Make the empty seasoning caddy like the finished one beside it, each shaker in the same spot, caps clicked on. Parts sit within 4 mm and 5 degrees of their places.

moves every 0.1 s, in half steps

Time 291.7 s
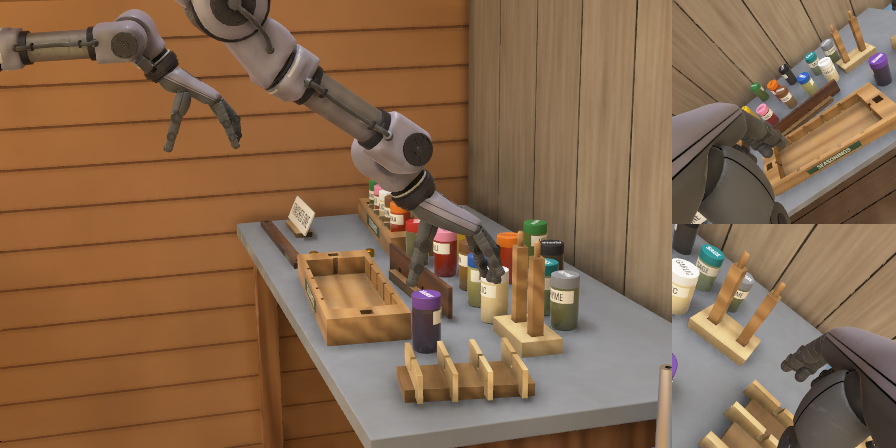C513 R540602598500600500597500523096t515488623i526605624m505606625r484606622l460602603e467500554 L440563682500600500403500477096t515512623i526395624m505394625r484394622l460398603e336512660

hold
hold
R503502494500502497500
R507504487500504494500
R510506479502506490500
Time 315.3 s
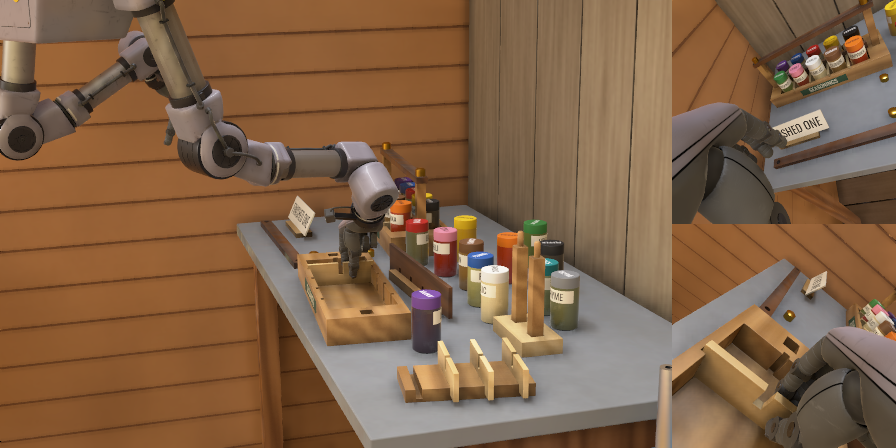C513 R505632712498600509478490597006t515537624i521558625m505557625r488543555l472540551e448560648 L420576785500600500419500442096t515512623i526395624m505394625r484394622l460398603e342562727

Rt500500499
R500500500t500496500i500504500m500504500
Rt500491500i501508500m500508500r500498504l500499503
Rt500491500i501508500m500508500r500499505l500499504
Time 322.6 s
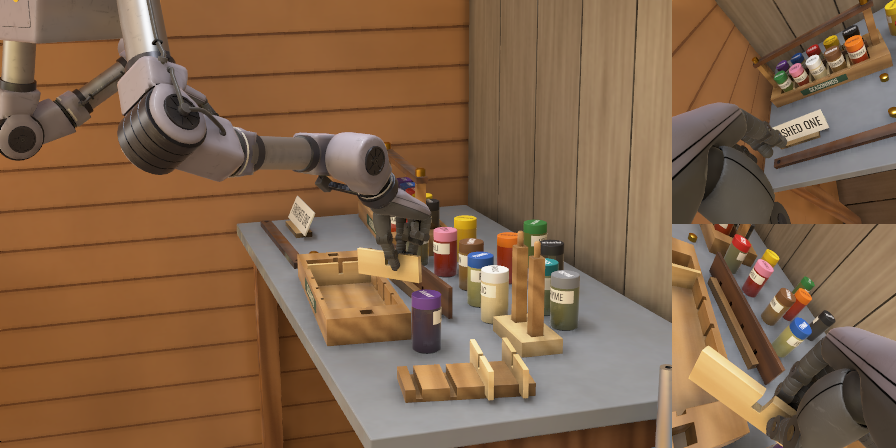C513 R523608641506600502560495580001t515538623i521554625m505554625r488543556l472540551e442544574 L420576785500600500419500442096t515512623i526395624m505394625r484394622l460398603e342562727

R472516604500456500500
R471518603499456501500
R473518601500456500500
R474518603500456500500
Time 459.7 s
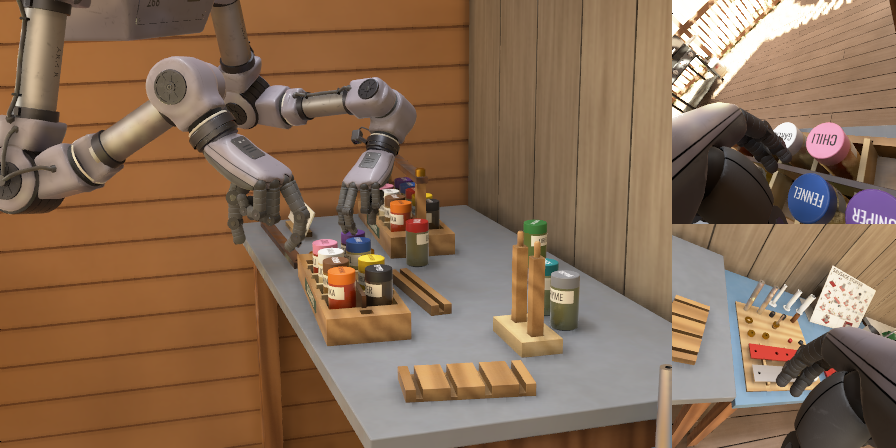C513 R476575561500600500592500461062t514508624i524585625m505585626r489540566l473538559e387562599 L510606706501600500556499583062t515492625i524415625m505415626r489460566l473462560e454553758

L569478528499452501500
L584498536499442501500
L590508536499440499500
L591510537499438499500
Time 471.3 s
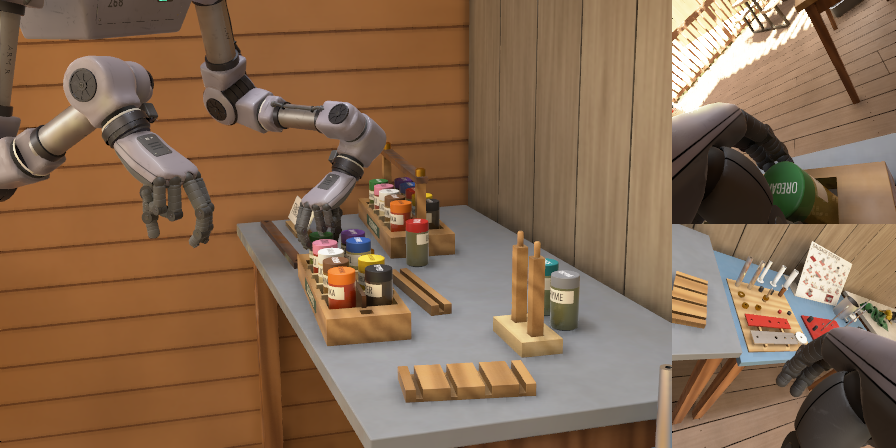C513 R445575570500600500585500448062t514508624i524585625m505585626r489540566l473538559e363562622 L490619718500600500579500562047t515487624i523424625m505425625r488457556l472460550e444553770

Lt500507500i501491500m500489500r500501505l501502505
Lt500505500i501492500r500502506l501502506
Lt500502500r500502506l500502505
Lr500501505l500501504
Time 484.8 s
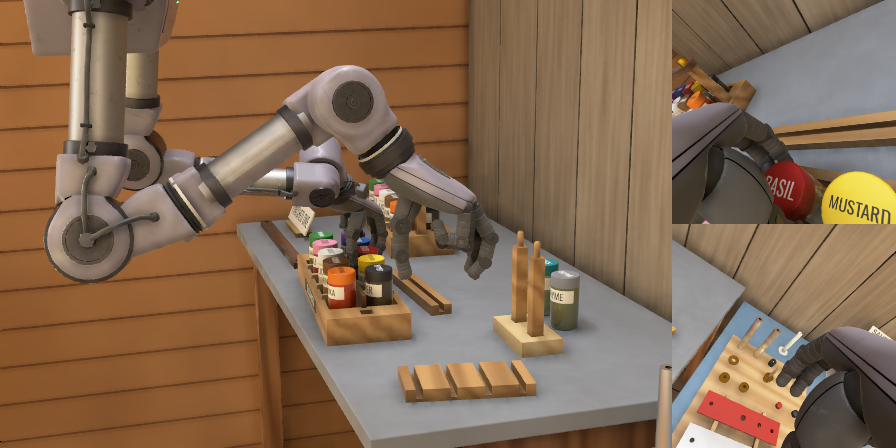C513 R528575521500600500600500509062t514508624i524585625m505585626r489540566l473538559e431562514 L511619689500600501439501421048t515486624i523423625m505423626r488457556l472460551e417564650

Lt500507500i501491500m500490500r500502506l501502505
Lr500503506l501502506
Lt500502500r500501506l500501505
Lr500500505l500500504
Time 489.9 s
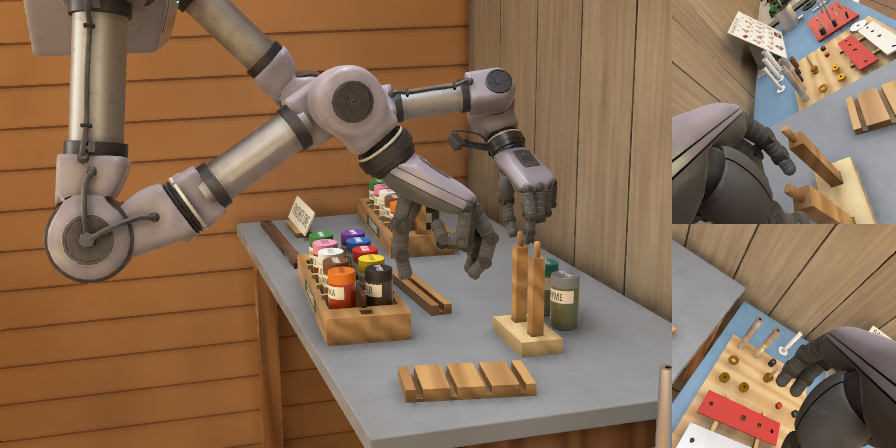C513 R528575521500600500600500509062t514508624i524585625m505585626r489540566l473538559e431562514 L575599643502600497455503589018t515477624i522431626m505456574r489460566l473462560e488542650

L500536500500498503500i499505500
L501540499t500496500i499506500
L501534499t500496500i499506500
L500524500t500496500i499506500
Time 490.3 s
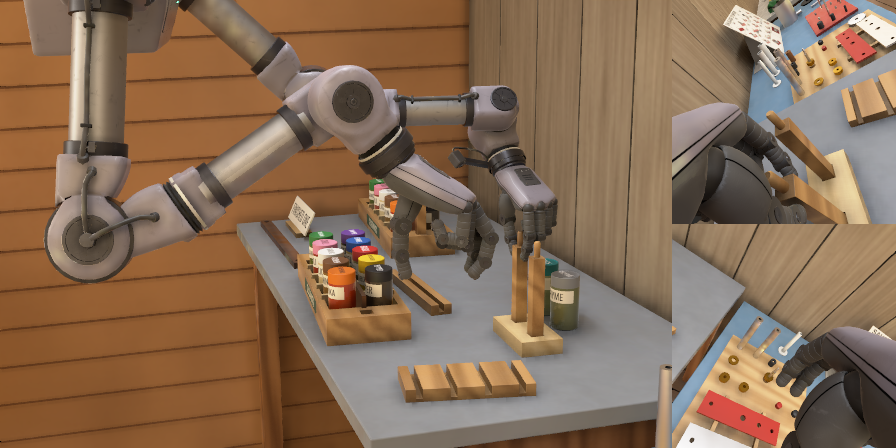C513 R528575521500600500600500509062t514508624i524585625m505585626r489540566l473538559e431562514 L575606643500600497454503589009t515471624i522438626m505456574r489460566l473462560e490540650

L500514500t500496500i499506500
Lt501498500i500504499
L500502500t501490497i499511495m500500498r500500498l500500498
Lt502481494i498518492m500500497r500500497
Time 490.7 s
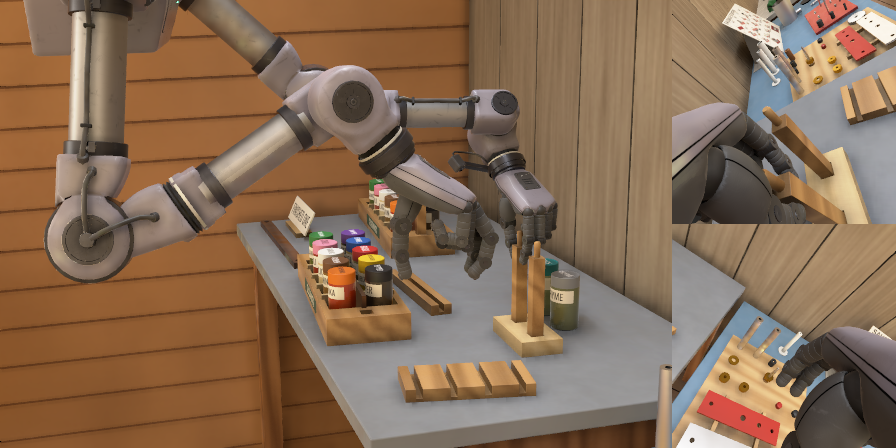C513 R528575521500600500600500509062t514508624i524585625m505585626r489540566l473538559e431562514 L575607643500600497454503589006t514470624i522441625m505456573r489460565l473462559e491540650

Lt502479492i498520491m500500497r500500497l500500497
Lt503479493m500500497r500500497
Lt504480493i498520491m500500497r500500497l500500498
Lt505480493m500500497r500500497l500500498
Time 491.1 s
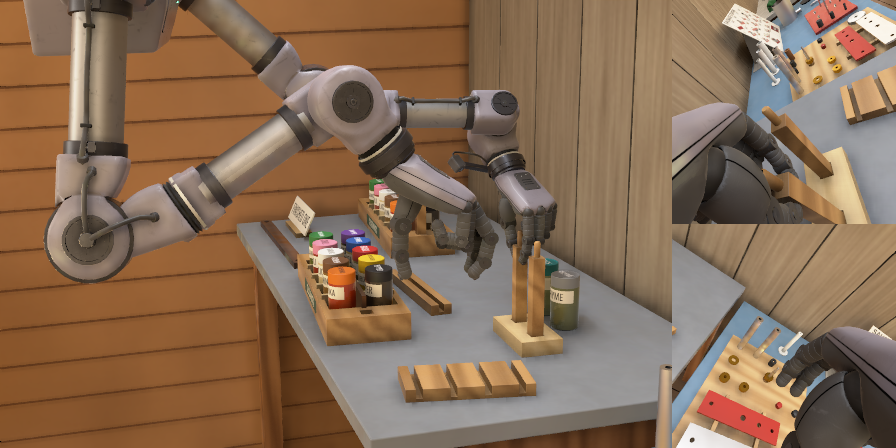C513 R528575521500600500600500509062t514508624i524585625m505585626r489540566l473538559e431562514 L575607643500600497454503589005t513469624i521441625m505456569r489460561l473462556e491540650

Lm500500497r500500497l500500498
L500496500
L500488500m500500497r500499497l500499498
L500478500
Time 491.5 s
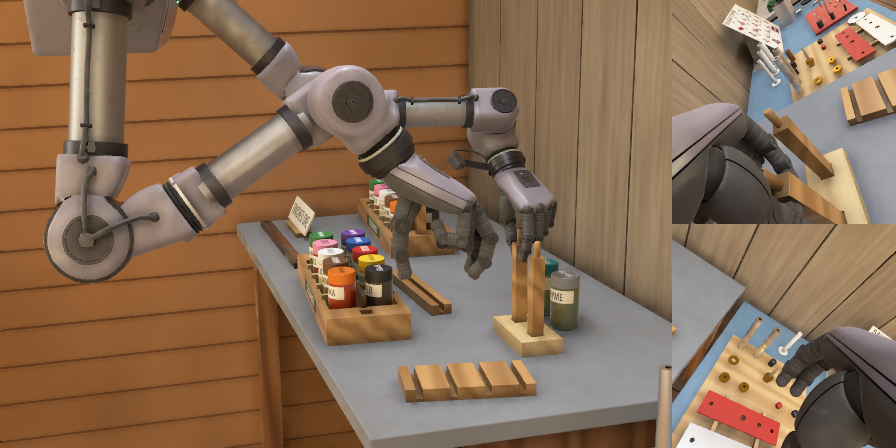C513 R528575521500600500600500509062t514508624i524585625m505585626r489540566l473538559e431562514 L575606643500600497454503589005t513469624i521441625m505456566r488459557l473462553e490540650

L503470500m500500497l500499498
L497464506t505480493m500500497r500499499l500499498
L490454513
L474454528
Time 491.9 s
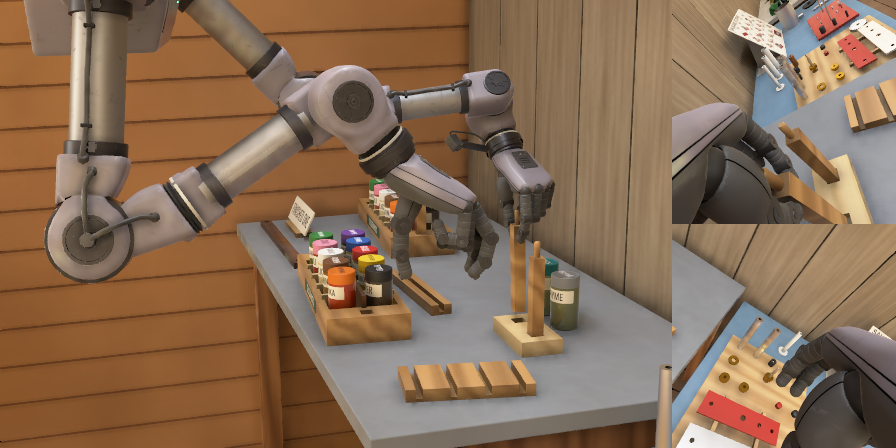C513 R528575521500600500600500509062t514508624i524585625m505585626r489540566l473538559e431562514 L573597645501600497454503589005t513469624i521441625m505456563r488458556l472460551e488543650

L458458549500502500500
L442470567
L433476578
L430480581
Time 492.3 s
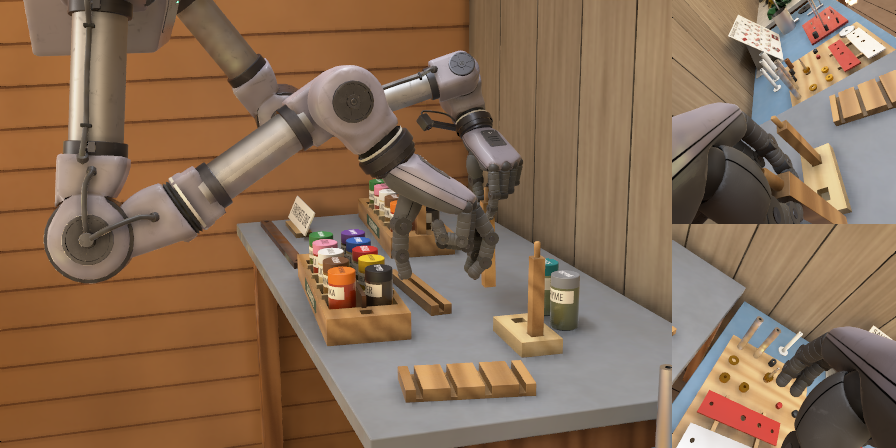C513 R528575521500600501600500509062t514508624i524585625m505585626r489540566l473538559e431562514 L563591657501600497454503589005t513469624i521441625m505456563r488458556l472460551e477549660

L430480581499502501500
L432482579
L430482581
L429482582
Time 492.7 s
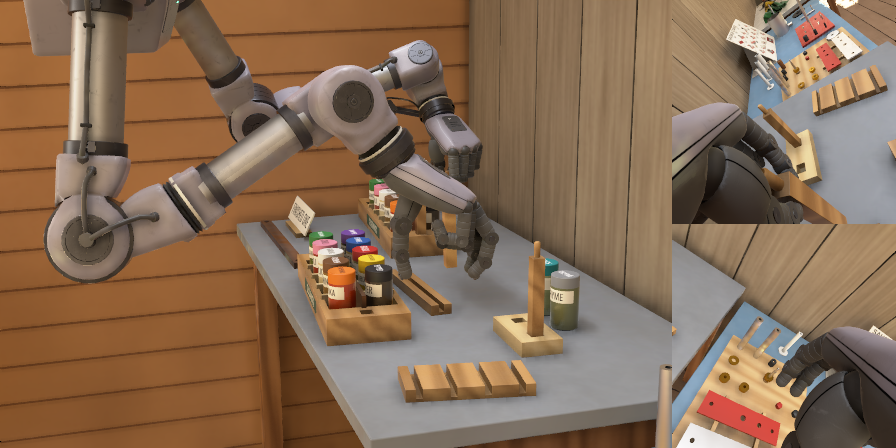C513 R528575521500600501600500509062t514508624i524585625m505585626r489540566l473538559e431562514 L546586675501600497455503589005t513469624i521441625m505456563r488458556l472460551e463551677

L430480581500502500500
L432480579t506480493i498521491m500499500r500499500l500499500
L432480579
L432482579499502501500
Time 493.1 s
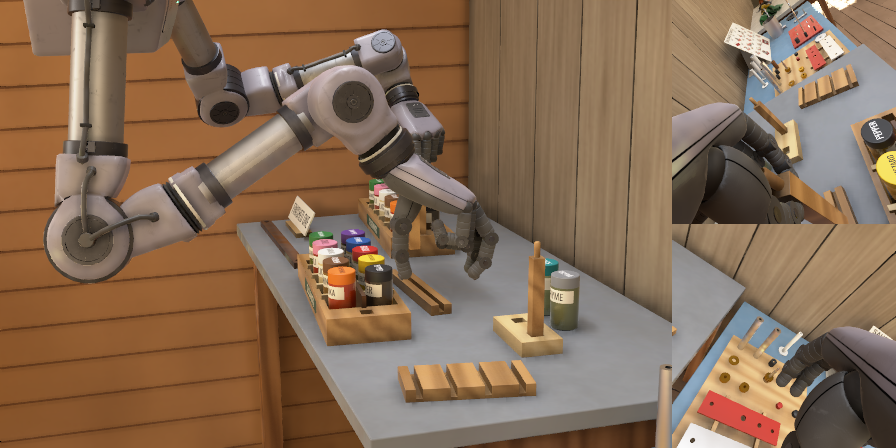C513 R528575521500600501600500509062t514508624i524585625m505585626r489540566l473538559e431562514 L532582692501600498456503590006t514469624i522441625m505455563r488457556l472460551e447544697

L430480581
L429480582
L430484581
L432490579
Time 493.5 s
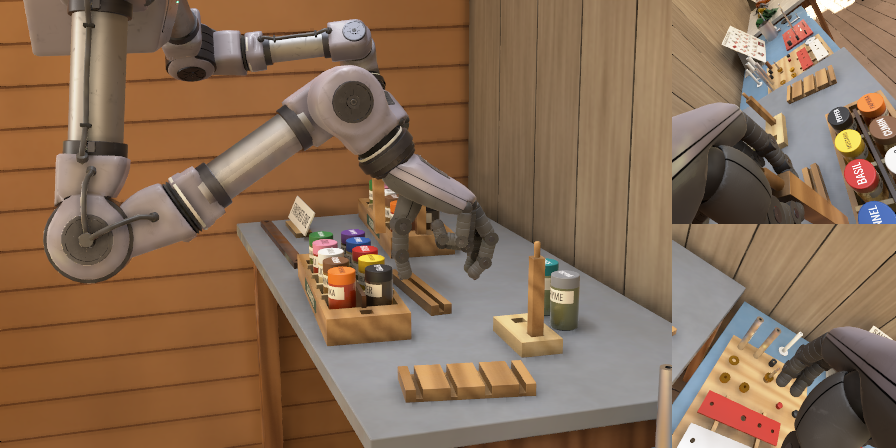C513 R528575521500600501600500509062t514508624i524585625m505585626r489540566l473538559e431562514 L517579709501600497457503590006t514469624i522441625m505455563r488457556l472460551e432525716

L432494579500502500500
L430498581
L430504581
L438514574
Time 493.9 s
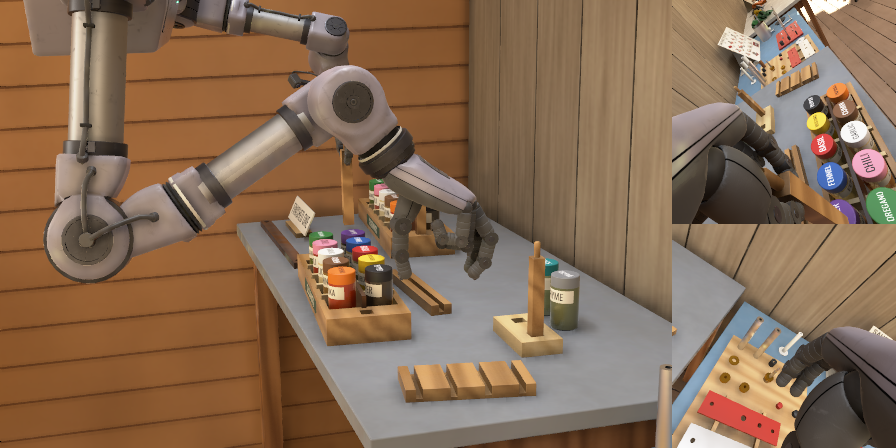C513 R528575522500600501600500509062t514508624i524585625m505585626r489540566l473538559e431562514 L503579726501600498457502590006t514469624i522441625m505455563r488457556l472460551e425502727

L449530557499502501500
L465548539
L481562521
L493558507500500500500
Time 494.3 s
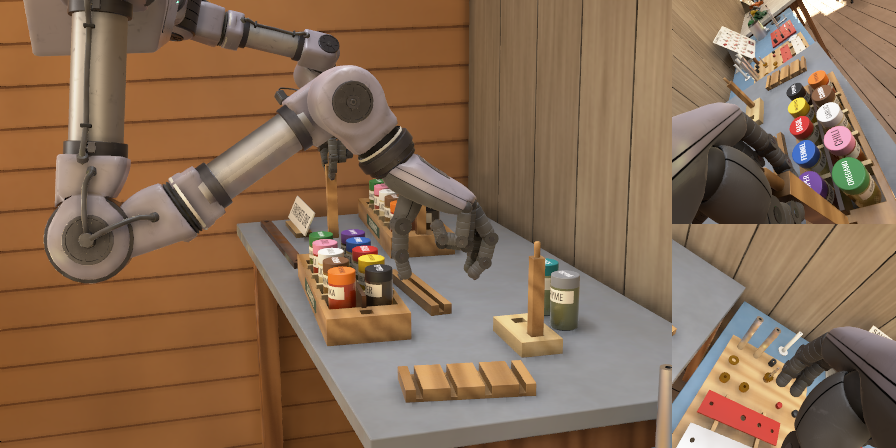C513 R528575521500600500600500509062t514508624i524585625m505585626r489540566l473538559e431562514 L496588733501600497458503591006t514469624i522441625m505455563r488457556l472460551e424507725

L499542499
L501524499
hold
hold
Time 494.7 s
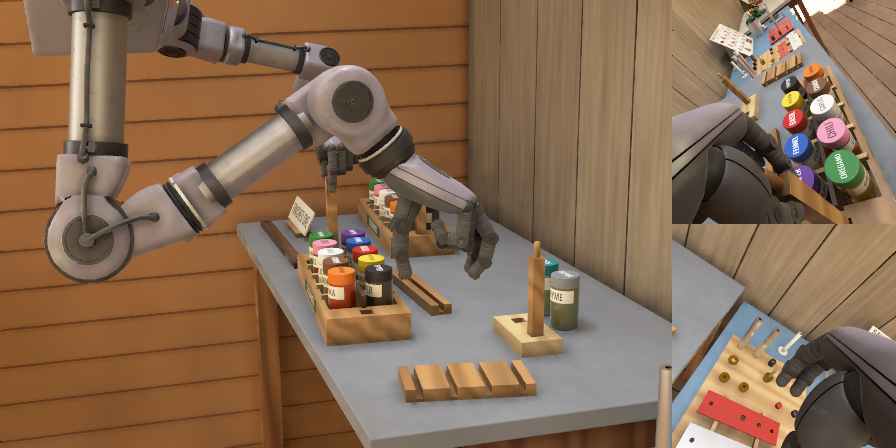C513 R528575521500600500600500509062t514508624i524585625m505585626r489540566l473538559e431562514 L496594733501600497458503591006t514469624i522441625m505455563r488457556l472460551e425515722

hold
L500500500
hold
L501502501499498501500
L503504500
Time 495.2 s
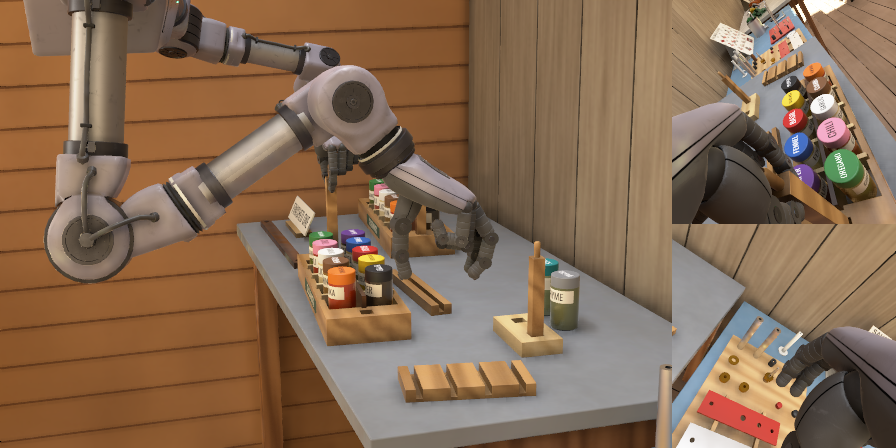C513 R528575521500600500600500509062t514508624i524585625m505585626r489540566l473538559e431562514 L496594734501600496457503590006t514469624i522441625m505455563r488457556l472460551e425515722

L501506499499498501500
L499510499
L500510500
L501510501
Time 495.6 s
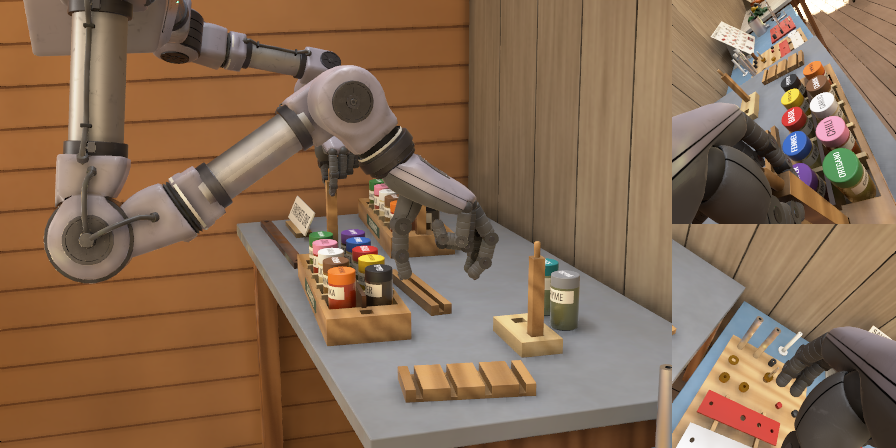C513 R528575521500600500600500509062t514508624i524585625m505585626r489540566l473538559e431562514 L496596733500600496457504590006t514469624i522441625m505455563r488457556l472460551e425517721

L501510501
L500512500
L499512499
L500512500
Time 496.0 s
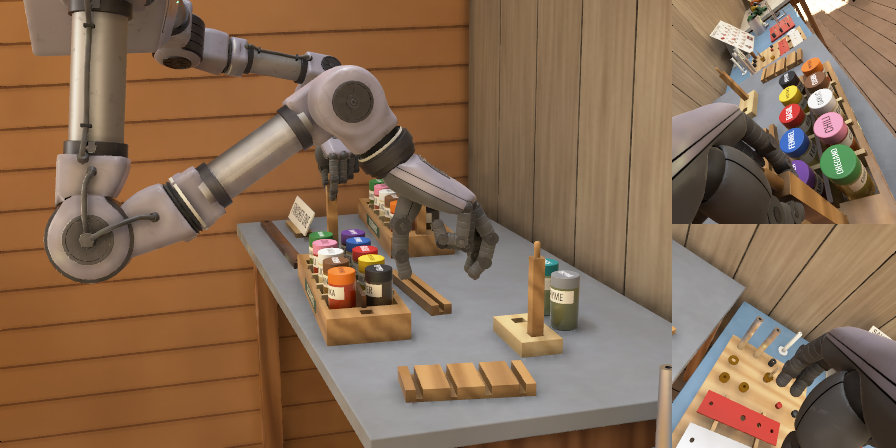C513 R528575521500600500600500509062t514508624i524585625m505585626r489540566l473538559e431562514 L496598733500600496457504590006t514469624i522441625m505455563r488457556l472460551e426520720

L500510500
L500510500
L500510500
L500512500
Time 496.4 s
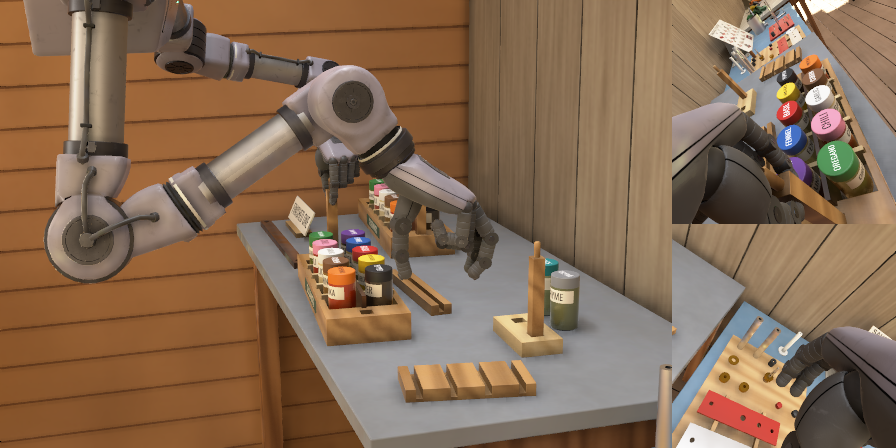C513 R528575521500600500600500509062t514508624i524585625m505585626r489540566l473538559e431562514 L496601733500600496457504590006t514469624i522441625m505455563r488457556l472460551e427522718

L500512500
L500512500
L501510501
L500510500
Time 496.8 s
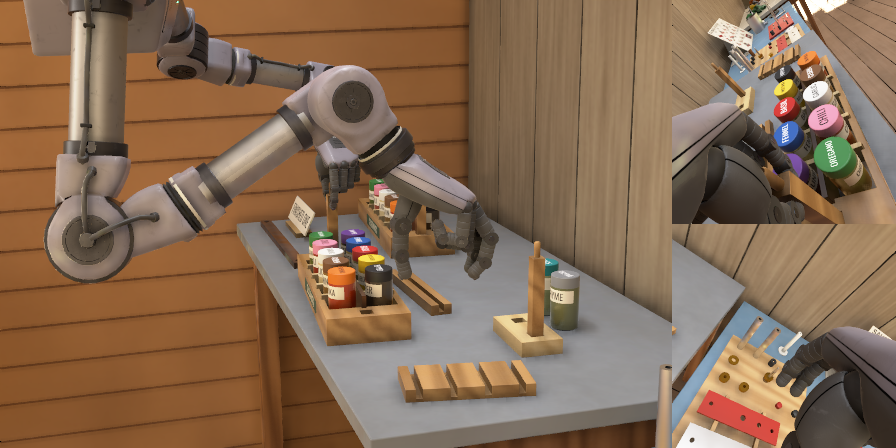C513 R528575521500600500600500509062t514508624i524585625m505585626r489540566l473538559e431562514 L497603733500600496457504590006t514469624i522441625m505455563r488457556l472460551e428524717

L500512500
L500512500
L500510500
L500508500
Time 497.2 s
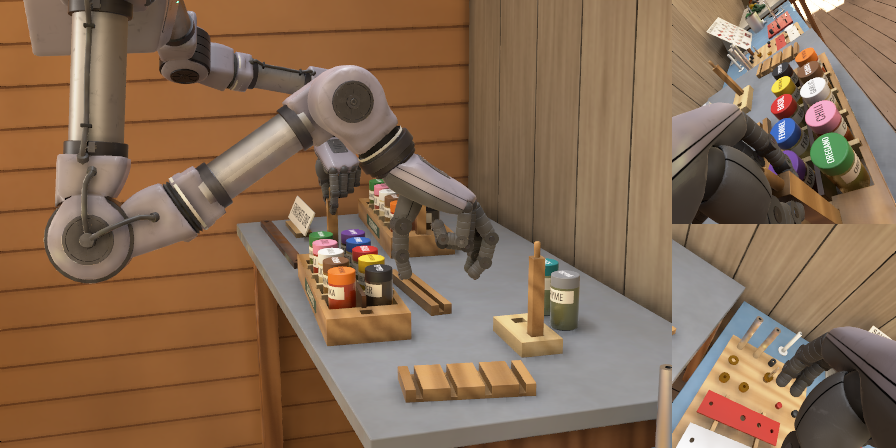C513 R528575521500600500600500509062t514508624i524585625m505585626r489540566l473538559e431562514 L496606733500600496457504590006t514469624i522441625m505455563r488457556l472460551e429526716

L500506500
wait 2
Lt504484496i498516494
Lt501495499i499506498
Lt500501500i500499500
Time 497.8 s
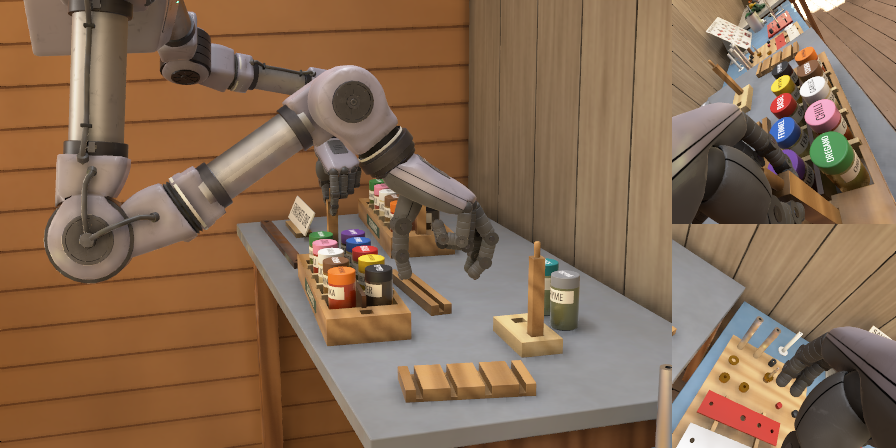C513 R528575521500600500600500509062t514508624i524585625m505585626r489540566l473538559e431562514 L497606733500600496457504590007t514470624i522440626m505455563r488457556l472460551e430527715

hold
Lt500501500
Li500500499
Lt500503500i500498500
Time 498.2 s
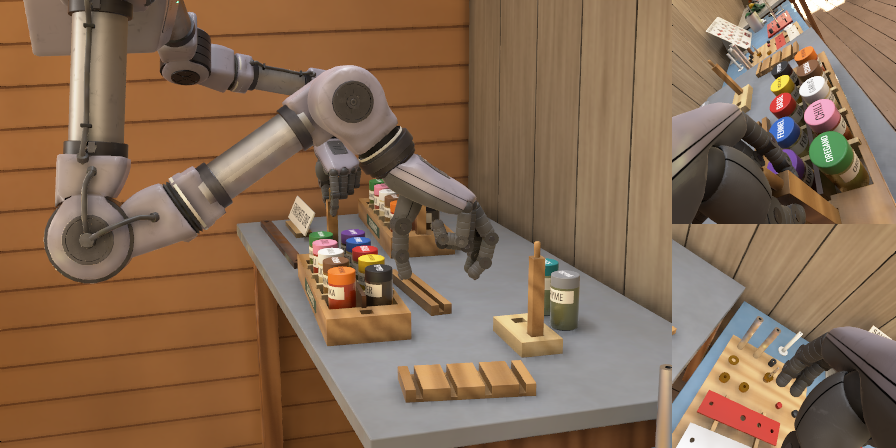C513 R528575521500600500600500509062t514508624i524585625m505585626r489540566l473538559e431562514 L496606733500600496457504590010t514472624i522438625m505455563r488457556l472460551e430527715

Lt501507500i501492500m500501503r500501503l500501502
Lt501509500i501490500m500501506r500501505l500501504
Lt501505500m500500506r500501505l500501504
Lt500501500m500500506r500501505l500501504
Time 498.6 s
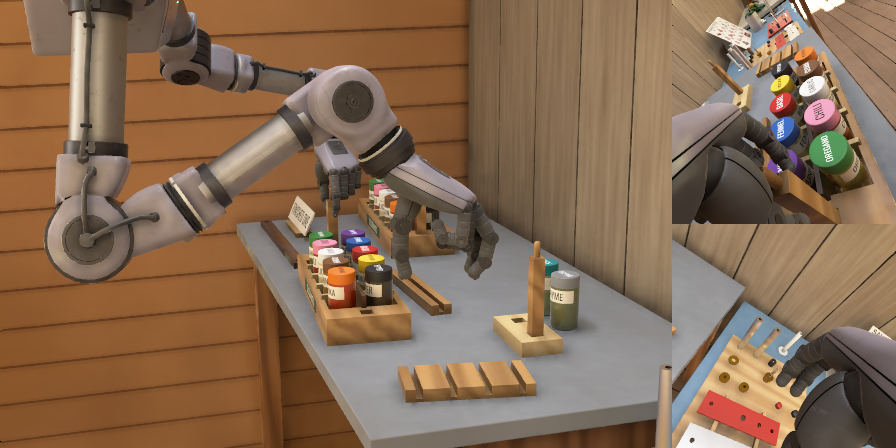C513 R528575521500600500600500509062t514508624i524585625m505585626r489540566l473538559e431562514 L496606733500600496457504590022t515479624i523429625m505456569r488458561l473461555e430527715

Lm500500505r500501504l500501504
L500494500m500501504r500501504l500501503
L500464503r500501502l500501502
L500428503m500500501
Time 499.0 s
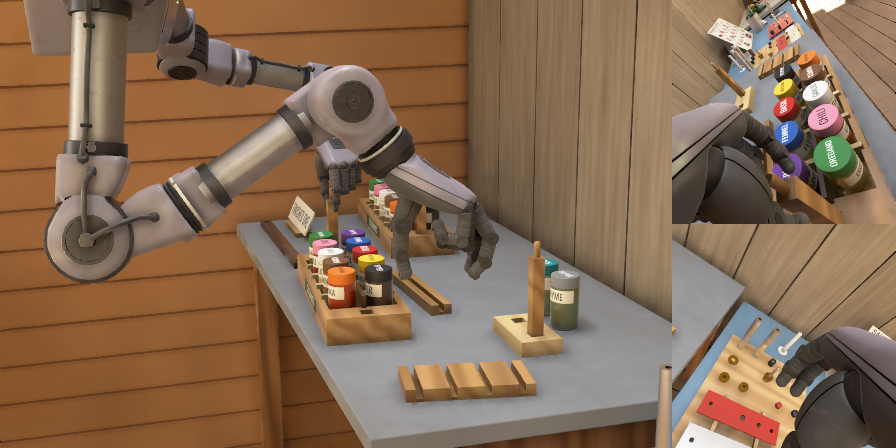C513 R528575521500600500600500509062t514508624i524585625m505585626r489540566l473538559e431562514 L497601733500600496457503590021t515479624i523428625m505457574r489460566l473462559e428525717

L501406501
L504404493
L517424475
L532446455
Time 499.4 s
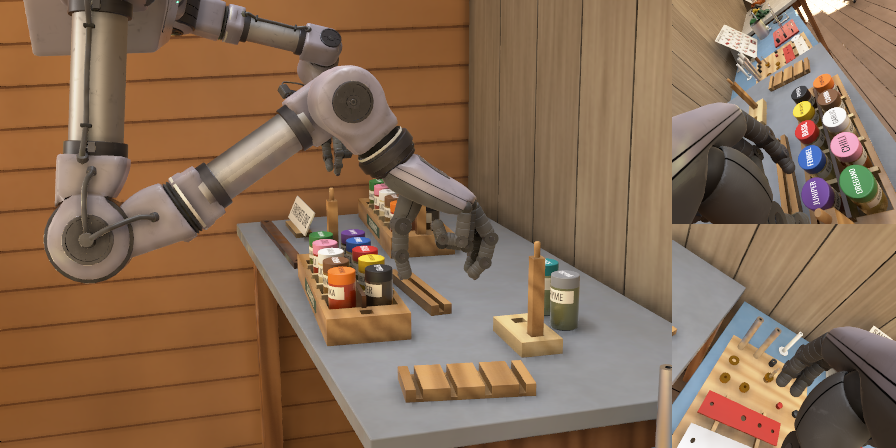C513 R528575522500600501600500509062t514508624i524585625m505585626r489540566l473538559e431562514 L499583730500600497457503590021t515479624i523428625m505457574r489460566l473462559e424505726

L548478434
L560496421
L564506414499498499500
L565506415
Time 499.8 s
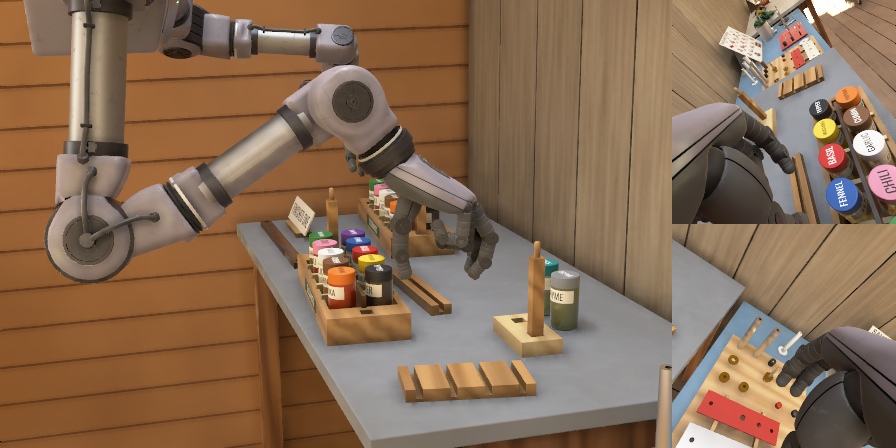C513 R528575521500600500600500509062t514508624i524585625m505585626r489540566l473538559e431562514 L511582714500600496456504590021t515479624i523428625m505457574r489460566l473462559e426515722

L565506415
L567508414501500499500
L565508415
L567506414
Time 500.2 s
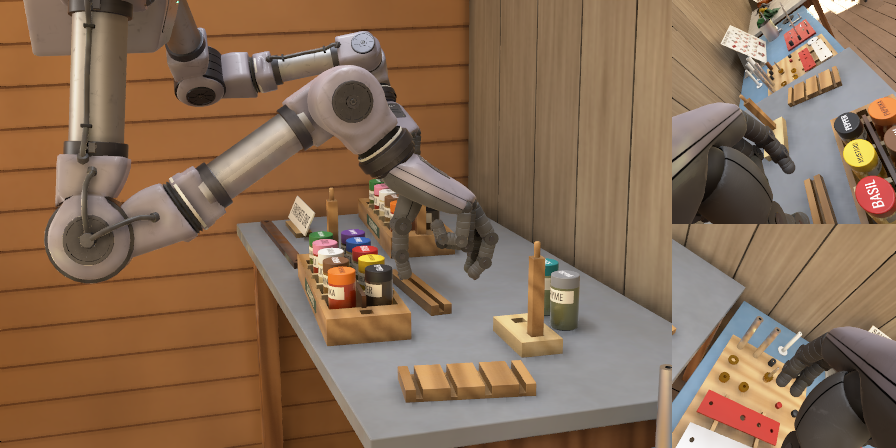C513 R528575521500600500600500509062t514508624i524585625m505585626r489540566l473538559e431562514 L523584698500600496456503590021t515479624i523428625m505457574r489460566l473462559e436536708

L565506415500498500500
L565508415
L564508414
L564506414
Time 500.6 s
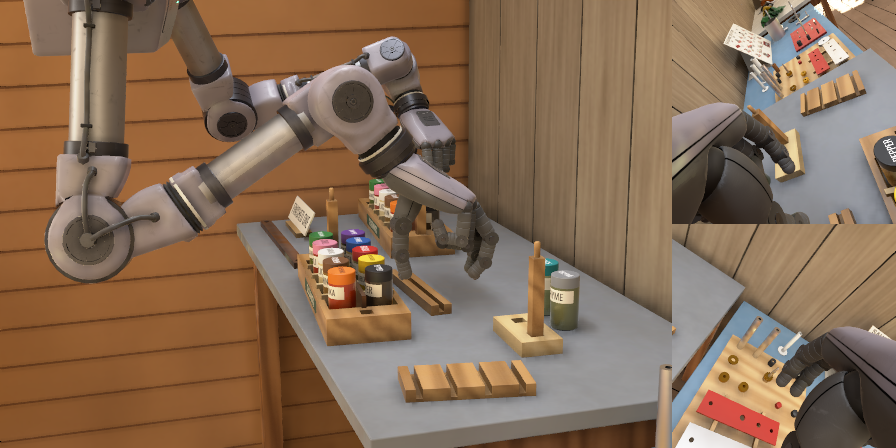C513 R528575521500600500600500509062t514508624i524585625m505585626r489540566l473538559e431562514 L539585678500600496456504590021t515479624i523428625m505457574r489460566l473462559e451549688

L565506415501500499500
L564506416
L564506416
L564506416501498499500
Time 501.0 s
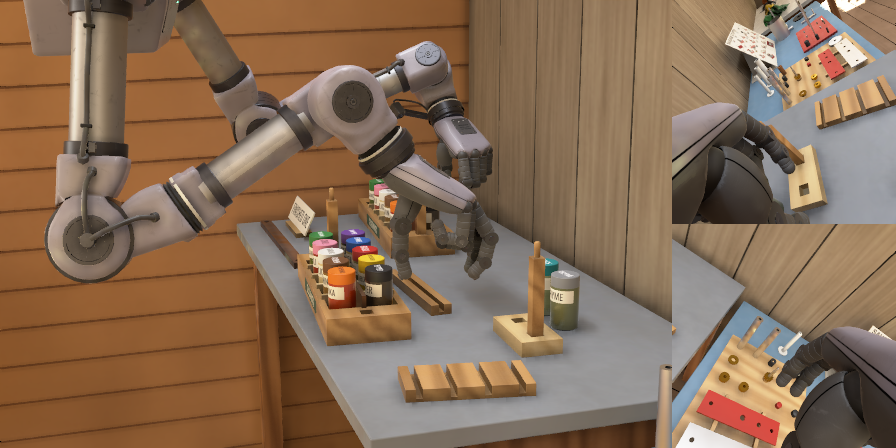C513 R528575521500600500600500509062t514508624i524585625m505585626r489540566l473538559e431562514 L553587660501600496455503589021t515479624i523428625m505457574r489460566l473462559e466553668

L567506414
L565506412
L564506416
L565506415
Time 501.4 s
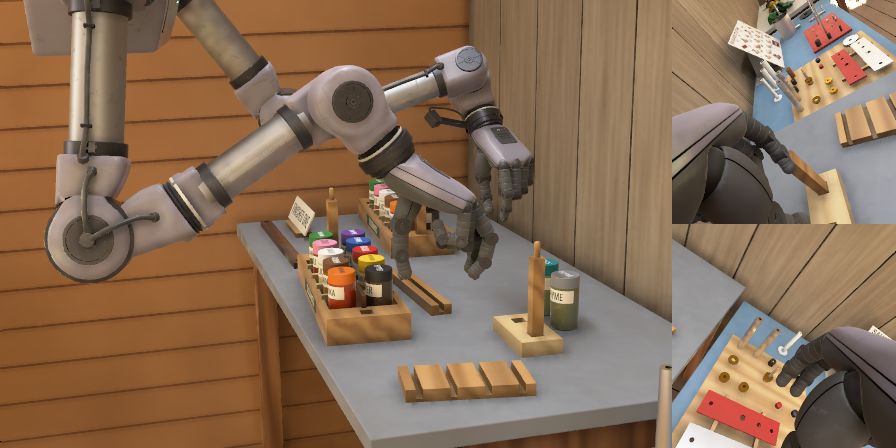C513 R528575521500600500600500509062t514508624i524585625m505585626r489540566l473538559e431562514 L566588642501600497455503589021t515479624i523428625m505457574r489460566l473462559e479549650

L562508418
L557514423
L542526443501498499500
L528536465
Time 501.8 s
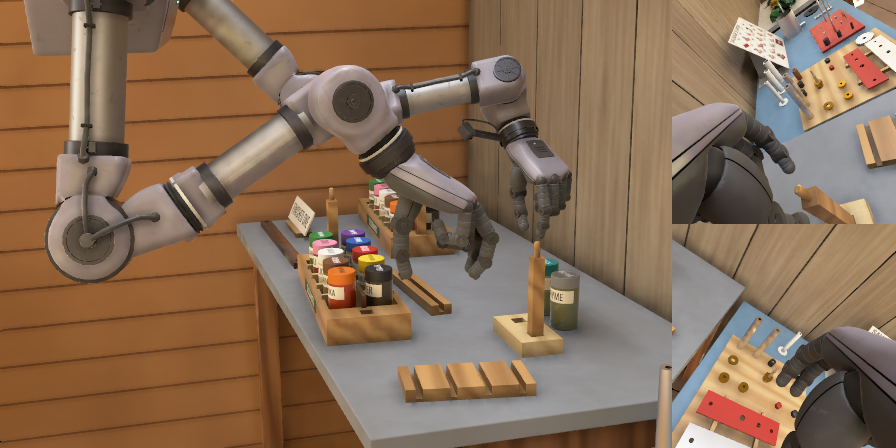C513 R528575521500600500600500509062t514508624i524585625m505585626r489540566l473538559e431562514 L577592627501600497454503589021t515479624i523428625m505457574r489460566l473462559e489541640

L513536485
L504530496
L500516500
hold
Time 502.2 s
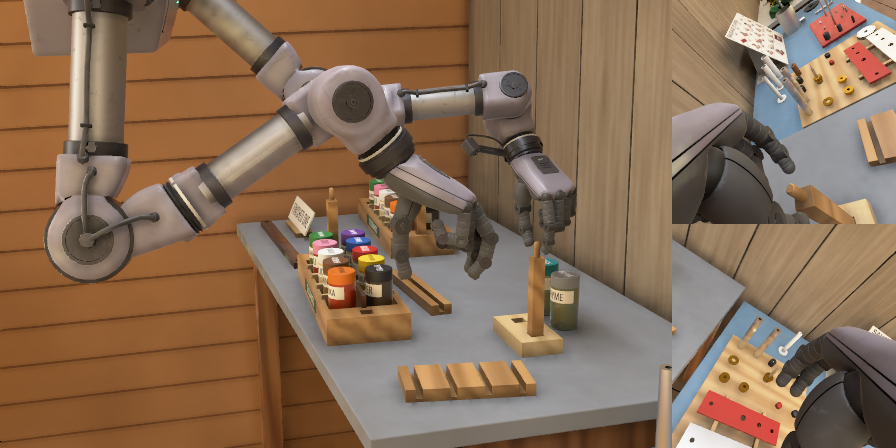C513 R528575521500600500600500509062t514508624i524585625m505585626r489540566l473538559e431562514 L578597626501600497454503589021t515479624i523428625m505457574r489460566l473462559e491539639

hold
hold
L500516500t500497500i500503500
L500532500t500495500i500504500
L499540501i500504500
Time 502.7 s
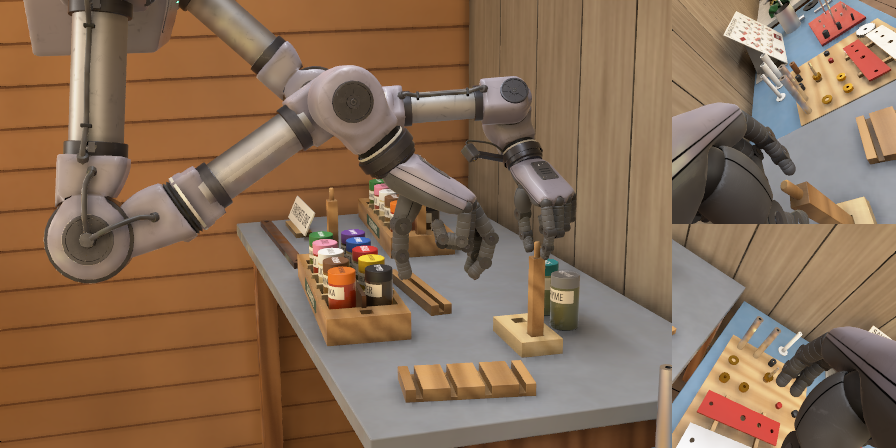C513 R528575521500600500600500509062t514508624i524585625m505585626r489540566l473538559e431562514 L578600626501600497454503589019t515477624i523430625m505457574r489460566l473462559e492539639

L500538500t500496500i500504500
L500530500t500497500i500504500
L500518500t500497500i500504500
L500508500t500496500i500504500
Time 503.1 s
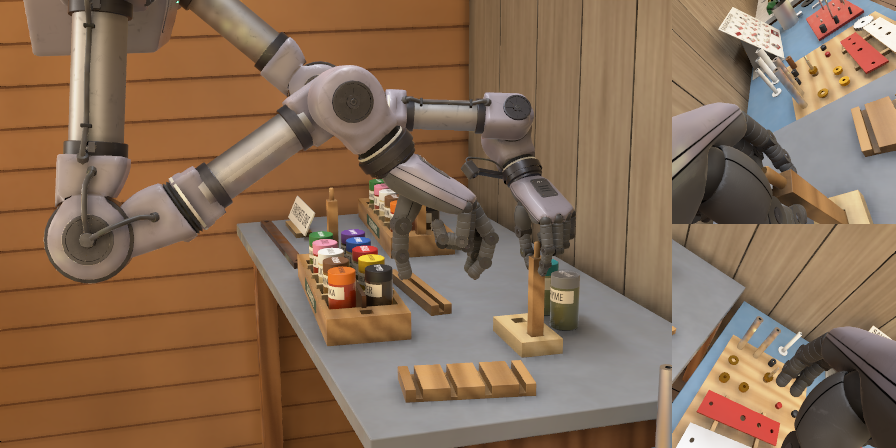C513 R528575521500600500600500509062t514508624i524585625m505585626r489540566l473538559e431562514 L578607626501600497454503589011t515472624i522436625m505457574r489460566l473462559e493537640

Lt500496500i500504500
Lt500496500i500504500
Lt500498499i500503499
Lt501490497i499511496m500500498r500500498l500500499
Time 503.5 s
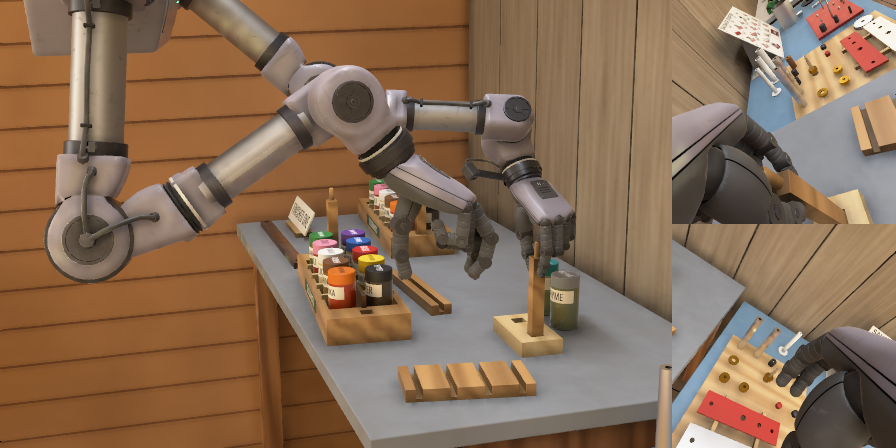C513 R528575521500600500600500509062t514508624i524585625m505585626r489540566l473538559e431562514 L578607626501600497454503589007t515470624i522438626m505457574r489460566l473462559e493537640

Lt502482494i499518493m500500497r500500497l500500497
Lt503480493i499519492m500500497r500500497
Lt503479493i498519492m500500497r500500497l500500498
L500498500m500500497r500500497l500500498
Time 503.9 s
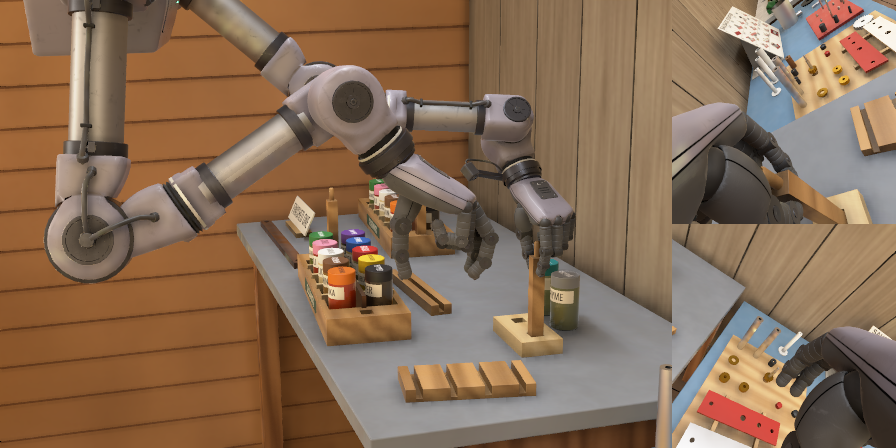C513 R528575521500600500600500509062t514508624i524585625m505585626r489540566l473538559e431562514 L578607626501600497454503589005t514468624i522440625m505456570r489460562l473462556e493537640

L500490500t504480493m500500497r500500497l500500498
L500482500m500500497r500499497l500500498
L500472500
L499464501t505480493m500500497r500499498l500499498
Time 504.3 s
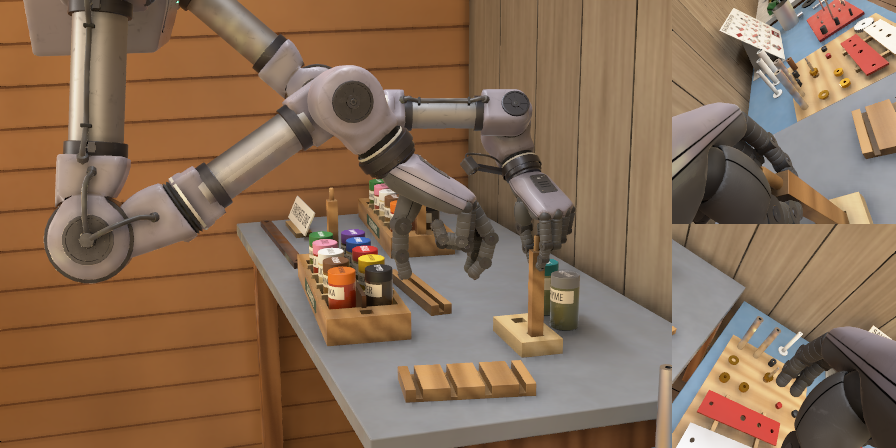C513 R528575521500600500600500509062t514508624i524585625m505585626r489540566l473538559e431562514 L578604626501600497454503589005t513468624i522440625m505456567r488459558l473462554e492539639

L486456503
L466454508m500500497r500499498l500499498
L437464516499502501500
L413474522
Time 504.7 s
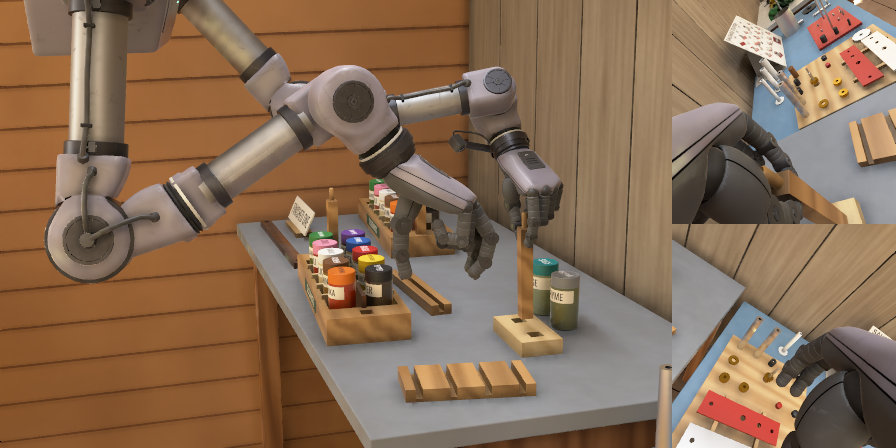C513 R528575521500600500600500509062t514508624i524585625m505585626r489540566l473538559e431562514 L573596627502600497454503589005t514468624i522440625m505456564r488458556l473461552e483546638

L398486526m500499499r500499500l500499499
L391490528500502503500
L389492529500504503500
L389492529
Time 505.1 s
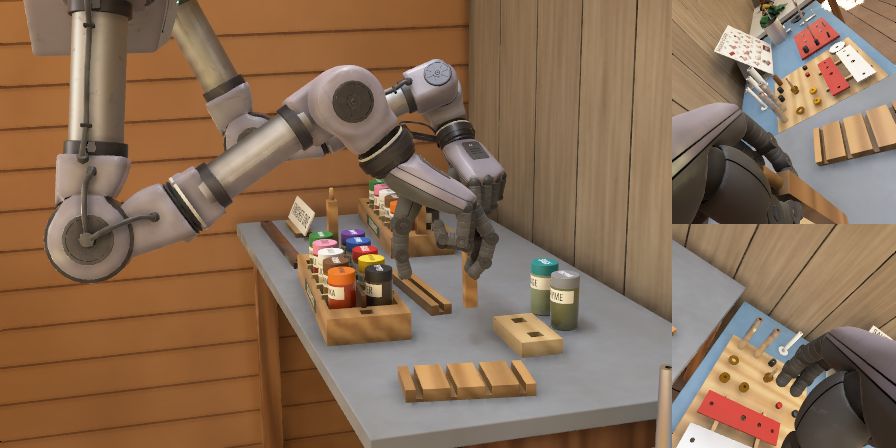C513 R528575521500600501600500509062t514508624i524585625m505585626r489540566l473538559e431562514 L549592633502600497455503589005t514468624i522440625m505455563r488457556l472460551e464558640

L391492528
L388492527499504501500
L389492529
L396494528
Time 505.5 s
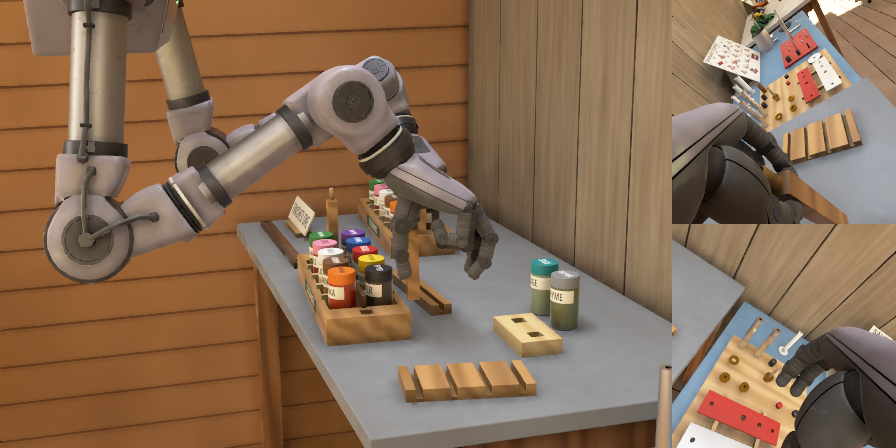C513 R528575521500600501600500509062t514508624i524585625m505585626r489540566l473538559e431562514 L529590638502600497457503590005t514468624i522440625m505455563r488457556l472460551e443564647

L409504524500502503500
L428516517
L459522509499502501500
L483522505
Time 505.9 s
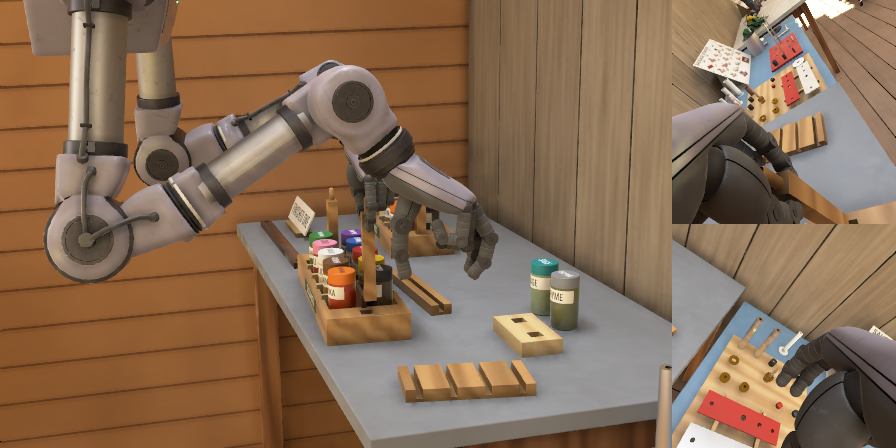C513 R527575521500600500600500509062t514508624i524585625m505585626r489540566l473538559e431562514 L511592643501600497458503591005t514468624i522440625m505455563r488457556l472460551e427564655

L496514501t506480493
hold
hold
hold
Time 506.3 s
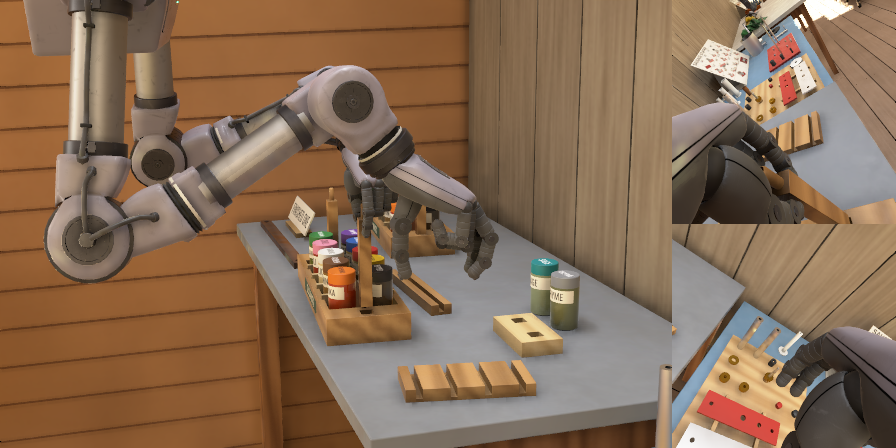C513 R528575521500600500600500509062t514508624i524585625m505585626r489540566l473538559e431562514 L510594643501600497458503591005t515468624i522440625m505455563r488457556l472460551e426564655

hold
L501500501500496500500
L501502501501492501500
L500506500
